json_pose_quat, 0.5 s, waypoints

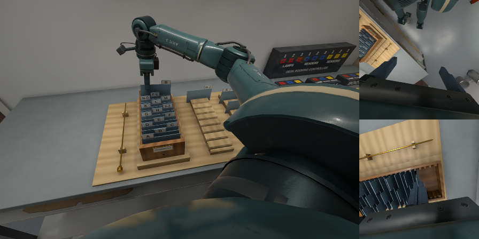R 555 -360 159, 6 9 -99, 82 -57 0, 1. L 310 167 513, 0 0 -100, 0 100 0, 110. Base. Head -46 44. Camera 86 -59 497, 49 -52 -70, -72 -69 0
{"right": {"position": [0.555, -0.360, 0.159], "rotation": [0.025, -0.885, -0.462, -0.047], "gripper": 0.001}, "left": {"position": [0.310, 0.167, 0.513], "rotation": [0.001, -0.001, 1.000, 0.000], "gripper": 0.110}, "base": [0.000, 0.000, 0.000], "head": [-0.808, 0.773]}

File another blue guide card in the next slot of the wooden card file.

{"right": {"position": [0.560, -0.354, 0.112], "rotation": [0.004, -0.887, -0.462, -0.003], "gripper": 0.000}, "left": {"position": [0.311, 0.167, 0.513]}, "base": [0.000, 0.000, -0.001]}
